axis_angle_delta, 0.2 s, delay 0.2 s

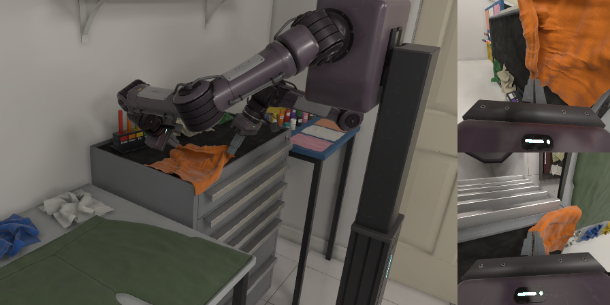R 356 85 1033, 33 29 -90, -6 96 28, 2. L 532 159 1033, 7 -76 -64, -6 64 -77, 2. Base. Camera -286 1139 1545, 49 -78 -39, -83 -55 7

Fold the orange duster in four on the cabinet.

right position: -0.3 3.1 2.6; rotation: 0.41 0.32 -0.85 10.7; gripper: 0.2
left position: 1.7 -0.4 2.4; rotation: 0.97 0.09 0.24 8.3; gripper: 0.0
base: 0.0 0.0 0.0
